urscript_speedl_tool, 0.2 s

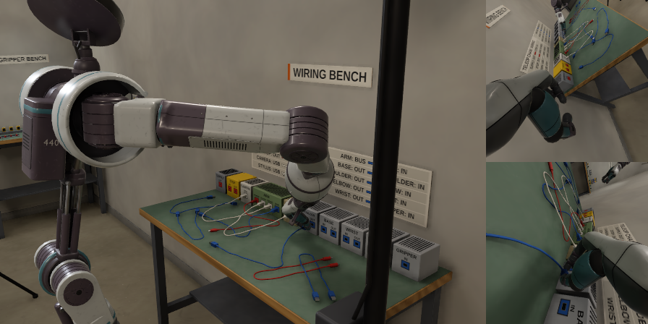R 220 688 1567, 48 79 38, -60 -2 80, 2, tips 22 43 153, 24 75 155, 9 56 79. L -402 534 2237, 24 92 30, -80 1 61, 15, tips 25 -34 133, 26 -83 135, 8 -54 93. Base. Camera 739, 0 27 96, 100 2 0

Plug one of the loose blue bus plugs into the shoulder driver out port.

speedl(in_tool([0.004, -0.003, -0.003, 0.03, -0.22, 0.08]), a=5) # right
rq_move(254) # right
set_thumb([0.000, 0.000, 0.000]) # right
set_index([0.000, 0.000, 0.000]) # right
set_middle([0.000, 0.000, 0.000]) # right
speedl(in_tool([0.000, 0.000, 0.000, 0.00, 0.00, 0.00]), a=5) # left
rq_move(224) # left
set_thumb([0.000, 0.000, 0.000]) # left
set_index([0.000, 0.000, 0.000]) # left
set_middle([0.000, 0.000, 0.000]) # left
set_base([0.000, 0.000, 0.00])
